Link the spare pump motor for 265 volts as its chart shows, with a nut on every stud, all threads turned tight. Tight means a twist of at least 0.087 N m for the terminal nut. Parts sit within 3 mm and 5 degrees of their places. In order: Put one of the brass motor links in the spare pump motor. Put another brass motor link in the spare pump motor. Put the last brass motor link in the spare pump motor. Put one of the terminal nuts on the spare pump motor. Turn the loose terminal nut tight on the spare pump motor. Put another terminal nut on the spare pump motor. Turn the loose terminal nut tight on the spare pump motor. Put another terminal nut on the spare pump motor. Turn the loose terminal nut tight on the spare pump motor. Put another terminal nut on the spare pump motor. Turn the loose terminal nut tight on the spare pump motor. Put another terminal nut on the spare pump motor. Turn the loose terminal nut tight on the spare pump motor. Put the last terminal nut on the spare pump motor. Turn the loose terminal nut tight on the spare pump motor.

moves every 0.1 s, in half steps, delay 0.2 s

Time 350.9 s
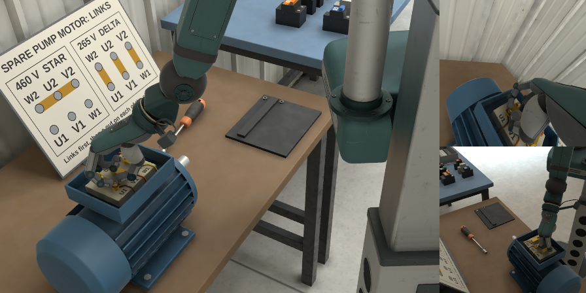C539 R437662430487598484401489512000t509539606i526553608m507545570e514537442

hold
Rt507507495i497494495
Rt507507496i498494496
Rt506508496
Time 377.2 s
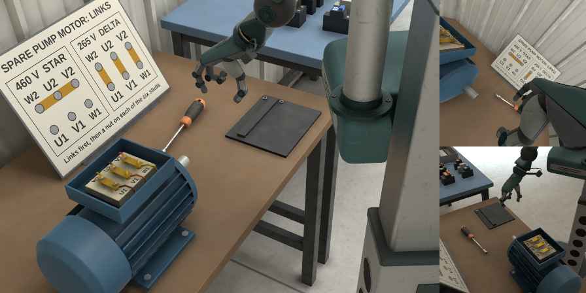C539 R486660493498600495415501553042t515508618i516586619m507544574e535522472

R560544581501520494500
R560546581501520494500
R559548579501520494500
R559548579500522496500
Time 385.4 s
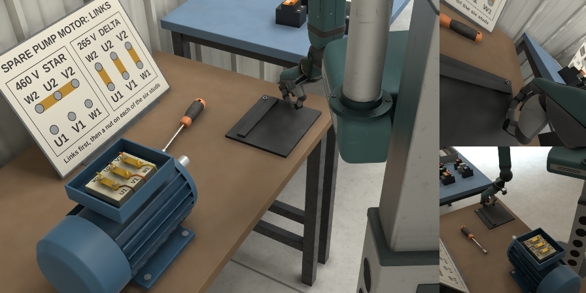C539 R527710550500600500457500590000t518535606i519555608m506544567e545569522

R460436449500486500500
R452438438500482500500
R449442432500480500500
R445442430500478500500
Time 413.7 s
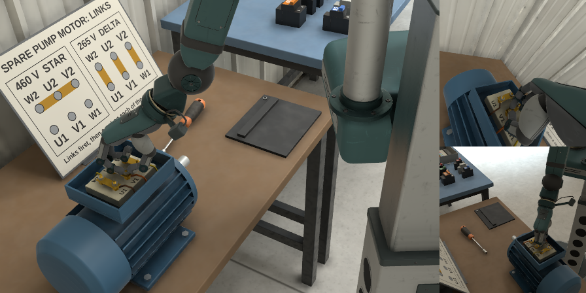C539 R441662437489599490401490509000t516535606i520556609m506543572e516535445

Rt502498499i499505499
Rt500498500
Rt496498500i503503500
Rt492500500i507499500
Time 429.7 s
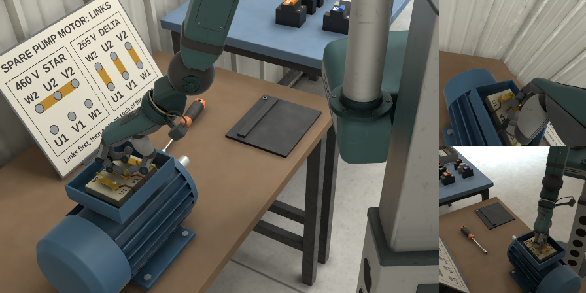C539 R441663437489599490401490509003t519534605i518559608m506543572e515535445

Rt492503500i506496500
Rt496503499i502495499
Rt502505499i498494498
Rt505506499i496493498
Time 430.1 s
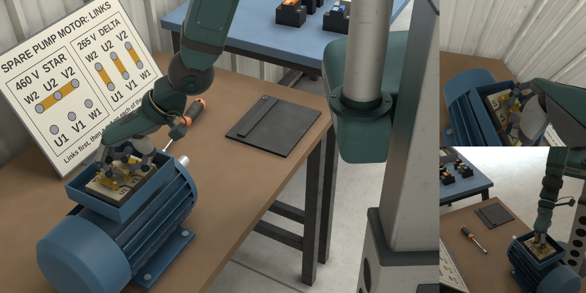C539 R441663437489599490401490509001t510534606i527558609m506543572e515535445

hold
Rt505504499
Ri497497498
Rt506504498
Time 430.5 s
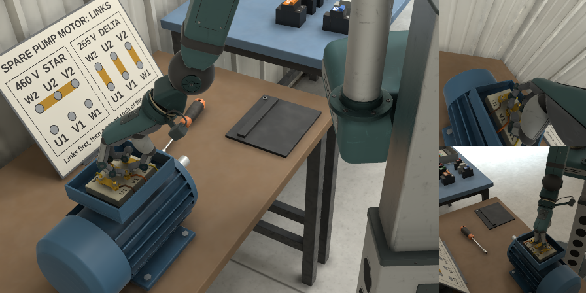C539 R441663437489599490401490509000t510537606i525553608m506543572e515535445

Rt506504498i496497498
Rt506504497
Rt506504497i497497497
Ri497496497
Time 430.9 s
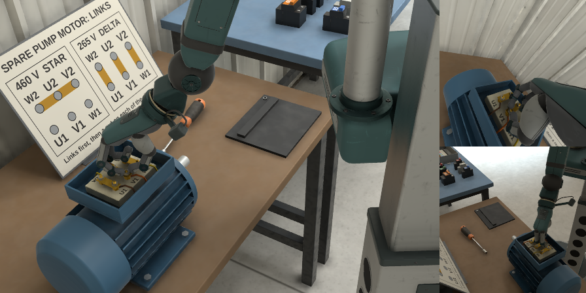C539 R441663437489599490401490509000t513536606i523554609m506543572e515535445

Rt504505498
Rt502499500i498501500
Rt502499499i500503499
Rt502498499i500505499
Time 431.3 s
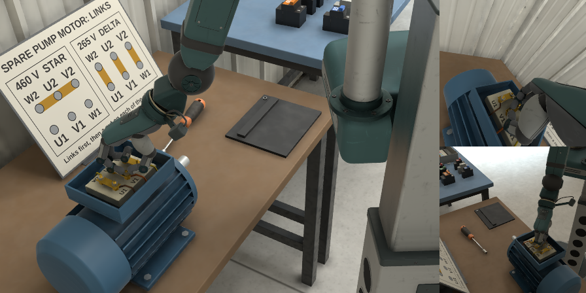C539 R441662437489599490401490509000t517535606i518556609m506543572e515535445

Rt499498500i502504500
Rt495499500i505502500
Rt491501500i508498500
R500500500t491502500i508497500
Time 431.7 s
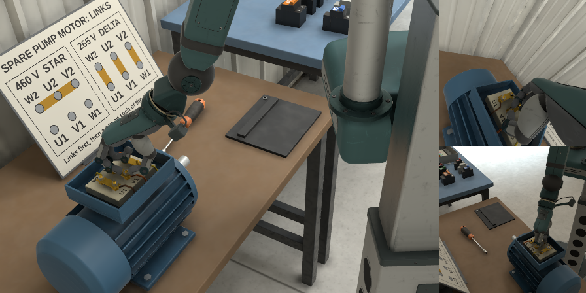C539 R441663437489599490401490509003t519533605i519560608m506543572e515535445

Rt494503500i504496500
Rt500504500i500494500
Rt503506499i496493499
Rt505506499i496493498
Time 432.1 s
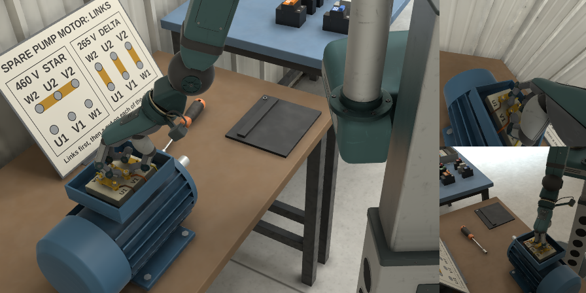C539 R441663437489599490401490509001t509535605i528558608m506543572e515535445

Rt505504499
Ri497497498
Rt506504498
Ri496497498
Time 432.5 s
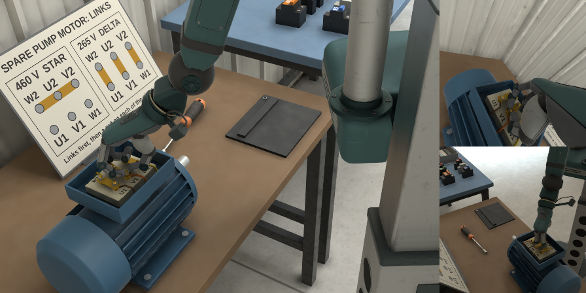C539 R441663437489599490401490509000t510537606i525553608m506543572e515535445

Rt506504497
Rt506504497i497497497
Ri497496497
Rt505505497
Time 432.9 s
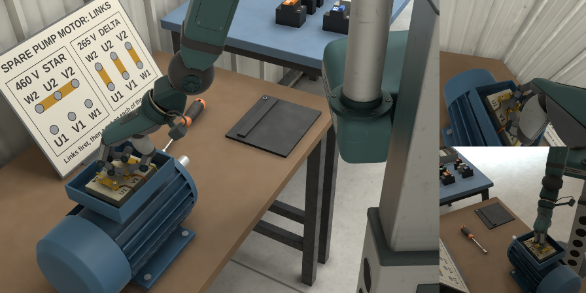C539 R441663437489599490401490509000t514536606i522555609m506543572e515535445

Ri499496498
Rt502499499i500502499
Rt502498499i500505499
Rt500498500
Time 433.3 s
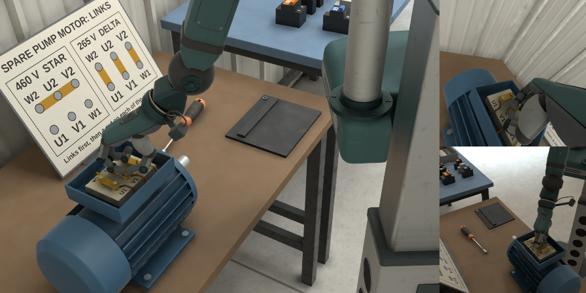C539 R441663437489599490401490509000t518535606i518556608m506543572e515535445

Rt496499500i503503500
Rt492500500i507499500
Rt490502500i509497500
Ri506496500
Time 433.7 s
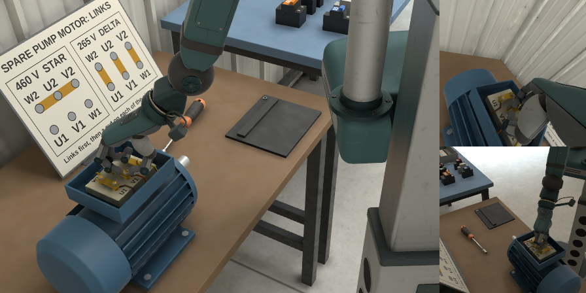C539 R441663437489599490401490509004t518533605i519560608m506543572e515535445

Rt498503500i502495500
Rt502505499i497493499
Rt505507499i496493499
Rt505505499
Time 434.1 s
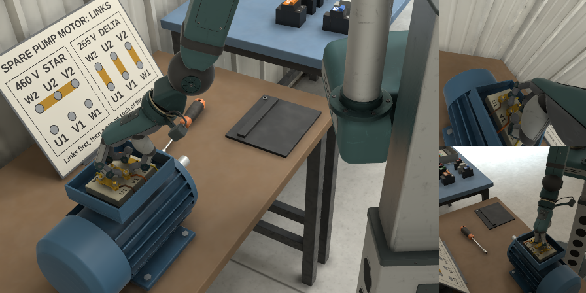C539 R441663437489599490401490509000t509535605i527557608m506543572e515535445

Ri497497499
Rt505504498i497497498
Rt506504498
Ri497497497
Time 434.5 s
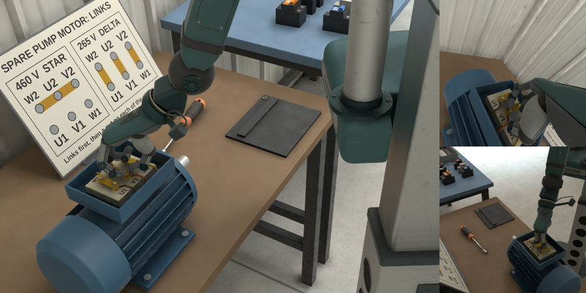C539 R441663437489599490401490509000t511537606i525553609m506543572e515535445

Rt506504497i497497497
Rt506504497i497497497
Ri497496498
Rt504505498
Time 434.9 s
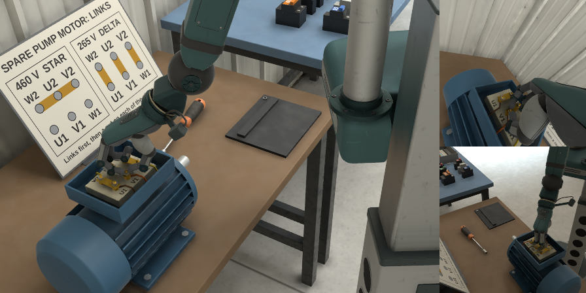C539 R441663437489599490401490509000t514536606i522555608m506543572e515535445

Rt502500500i499501500
Rt502498499i500504499
Ri500505499
Rt498498499i502504500
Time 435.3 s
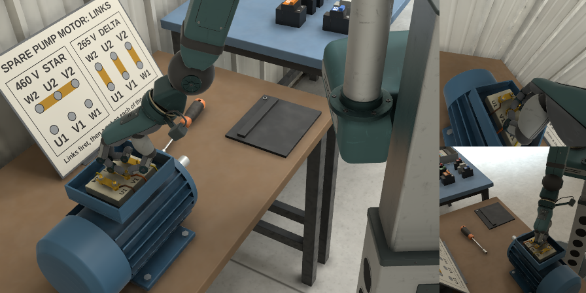C539 R441663437489599490401490509000t518535606i518556609m506543572e515535445

Rt494500500i506501500
Rt490501500i508498500
Rt491502500i507496500
Rt495503500i503495500
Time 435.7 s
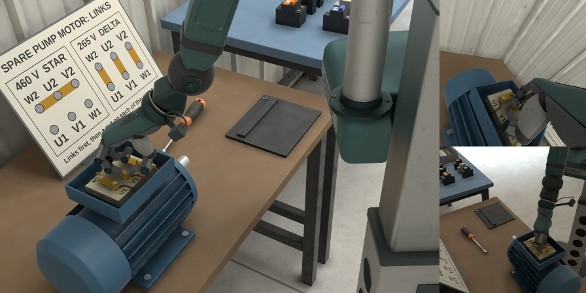C539 R441663437489599490401490509004t517533605i521560608m506543572e515535445

Rt501505500i499494499
Rt504506499i496493498
Rt505505499
Rt505504499
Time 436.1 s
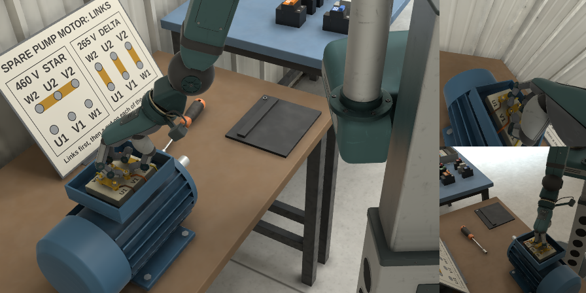C539 R441663437489599490401490509000t509536605i527555608m506543572e515535445

Ri497497498
R500502500t506504498
Rt506504498i497497498
Ri497497498
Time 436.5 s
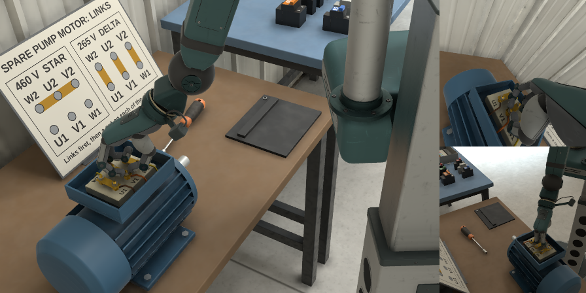C539 R441663437489599490401490509000t511537606i525554608m506543572e515535445

Rt506504497i497496497
Ri497496498
Rt505504497
Rt502500500i498500500
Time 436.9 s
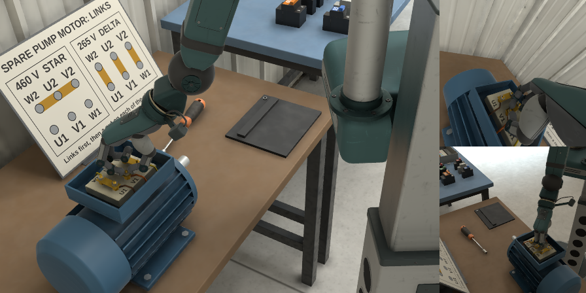C539 R441663437489599490401490509000t515536606i521555608m506543572e515535445

Rt502499499i499503499
Rt502498499i499505499
Rt500498499i501504500
Rt495499500i504502500
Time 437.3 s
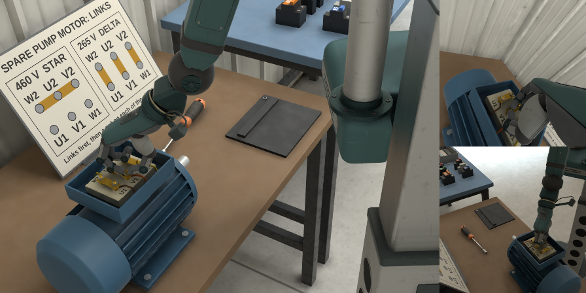C539 R441663437489599490401490509000t518535606i519556608m506543572e515535445

Rt492501500i508499500
Rt490502500i508497500
Ri505496500
Rt499504500i501495500
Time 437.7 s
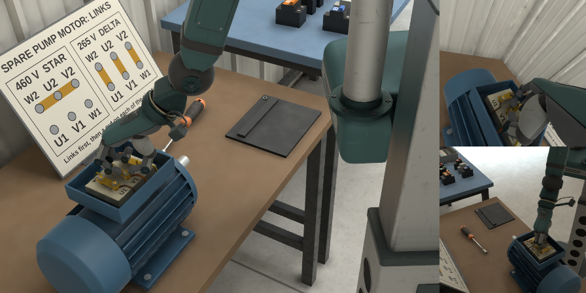C539 R441663437489599490401490509003t515533605i522560608m506543572e515535445

Rt503506500i497493499
Rt505507499i496493498
Rt505504499
Ri497497498
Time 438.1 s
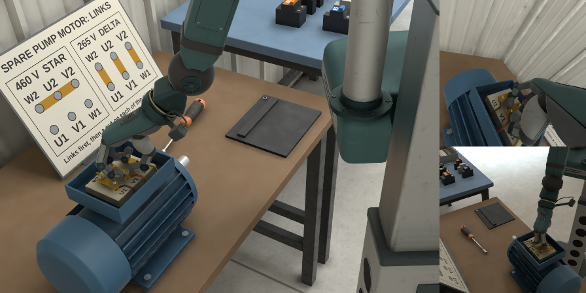C539 R441663437489599490401490509000t509537605i526554608m506543572e515535445

Rt506503498
Ri497497498
Rt506504497i496497497
Rt506504497
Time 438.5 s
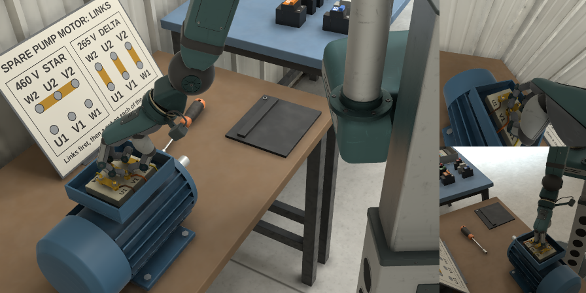C539 R441663437489599490401490509000t511536606i524554609m506543572e515535445

Rt506504497i497497497
Ri498496498
hold
Rt502499500i499501500
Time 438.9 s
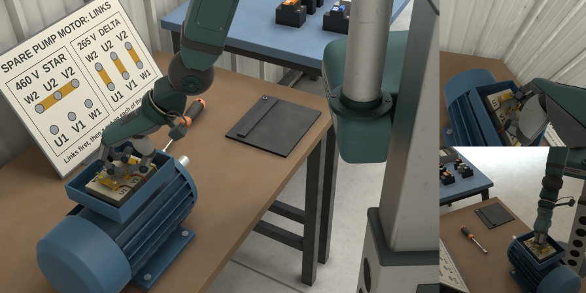C539 R441663437489599490401490509000t516536606i520556608m506543572e515535445

Rt502498500i499504500
Rt501498500i500505500
Rt497498500i503503500
Rt493500500i507500500
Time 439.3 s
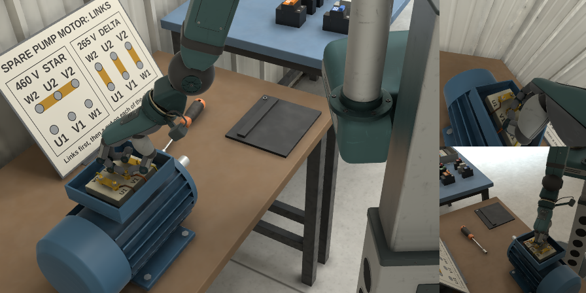C539 R441663437489599490401490509001t519535605i519557608m506543572e515535445

Rt490501500i509497500
Rt492502500i507496500
Rt496503499i502495499
Rt502505499i498494498
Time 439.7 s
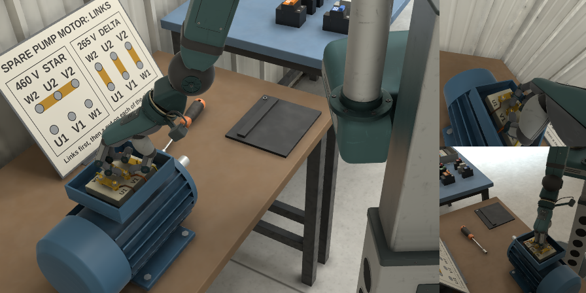C539 R441663437489599490401490509003t513533606i525559609m506543572e515535445

Rt504507499i495493498
Rt505505499
hold
Rt505504498i497497498
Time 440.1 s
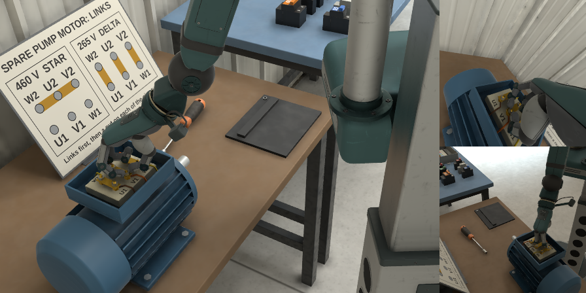C539 R441663437489599490401490509000t510537605i526553607m506543572e515535445

Rt505504498
Rt506504497i497497497
Ri497497497
Rt506504497i497496497
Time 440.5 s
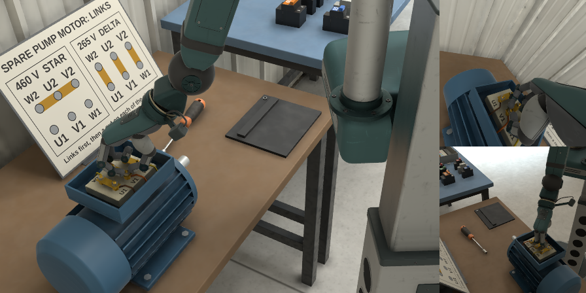C539 R441663437489599490401490509000t512536606i523554609m506543572e515535445

hold
Rt505504498i499496498
Rt502499500i499500500
Ri499503500
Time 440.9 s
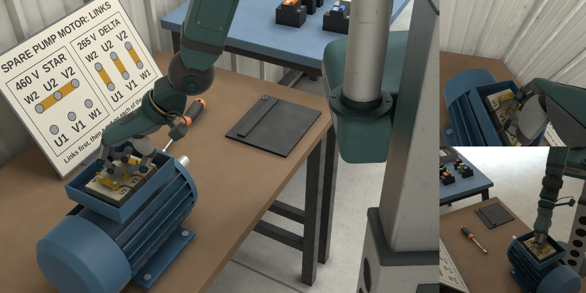C539 R441663437489599490401490509000t517535605i520556608m506543572e515535445

Rt501498500i499505500
Rt499498500i502504500
R500500500t495499500i505502500
Rt491501500i508498500
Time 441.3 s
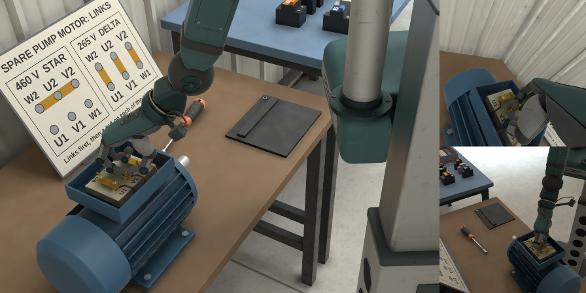C539 R441663437489599490401490509001t519534605i518558608m506543572e515535445

Rt490502500i507497500
Rt494503500i504496500
Rt500504499i500494499
Rt504506499i497493498
